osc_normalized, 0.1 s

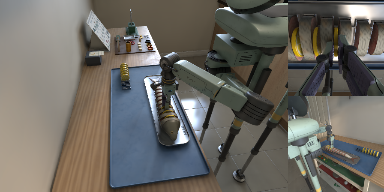R 511 83 76, 1 0 -100, 0 -100 0, 7. Base. Camera 708 758 700, -9 -77 -63, -99 14 -2

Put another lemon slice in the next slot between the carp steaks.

[0.001, -0.001, -0.002, 0.000, 0.000, 0.000, 0.79, 0.000, 0.000, 0.000]
